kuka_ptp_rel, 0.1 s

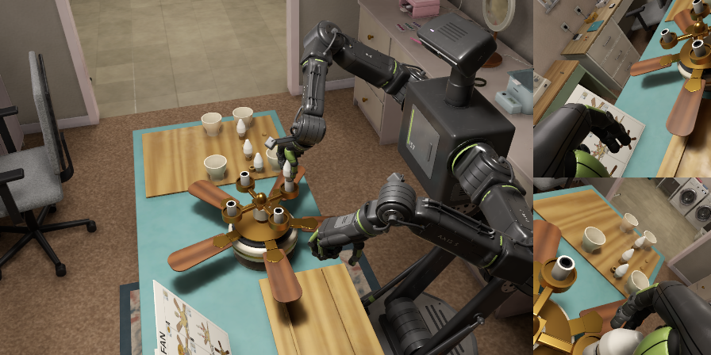R joints 124 8 -120 96 108 -99 153, 433 -91 270, 0 1 -100, 17 -98 0, 35, tips 15 20 124, 25 70 126, 6 70 126, -10 43 56, -22 42 51. L joints 118 77 -92 102 107 -76 -7, 433 346 367, 0 -1 -100, -82 57 0, 49, tips 15 -15 124, 24 -78 125, 6 -79 126, -9 -40 66, -22 -39 60. Torso joints 460. Base. Camera 709 1088 1220, -14 -77 -63, -98 21 -4

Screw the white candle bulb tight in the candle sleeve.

R: PTP_REL {A1 0.66, A2 2.93, A3 0.92, A4 5.08, A5 -5.79, A6 3.41, A7 -7.19}
R: GRIP(42.9)
R: SET_thumb({thumb_x -0.1, thumb_y 2.2, thumb_z 0.0})
R: SET_index({index_x 0.0, index_y -0.6, index_z 1.0})
R: SET_middle({middle_x -0.1, middle_y -2.2, middle_z 0.0})
R: SET_ring({ring_x 0.0, ring_y -1.3, ring_z 1.2})
R: SET_little({little_x -0.1, little_y -1.2, little_z 1.2})
L: GRIP(48.6)
